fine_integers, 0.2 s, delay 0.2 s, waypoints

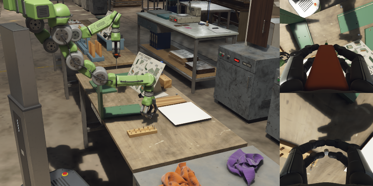R 531 -420 55, 1 0 -100, 99 14 1, 0, tips 18 -8 130, 18 5 130, -18 11 131, -18 -13 131. L 598 35 373, 0 0 -100, 60 80 1, 35, tips 19 25 145, 18 -26 146, -18 -25 146, -18 26 146. Base. Camera -653 -1827 988, 57 72 -39, 79 -62 0
53093,-42036,5455,20572,23637,46,0,1827,-801,13026,1842,454,13041,-1842,1149,13084,-1842,-1272,13101,59784,3487,37284,9897,29782,73,3493,1945,2492,14526,1842,-2601,14571,-1842,-2504,14560,-1842,2561,14592,0,0,0

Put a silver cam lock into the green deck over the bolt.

53128,-42071,5625,20594,23656,28,63,1826,-652,12928,1842,156,12867,-1842,739,12868,-1842,-869,12893,59804,3398,37381,9939,29809,125,2011,1847,-556,13081,1742,1699,12271,-1942,1795,12160,-1942,-1639,12392,16,19,0
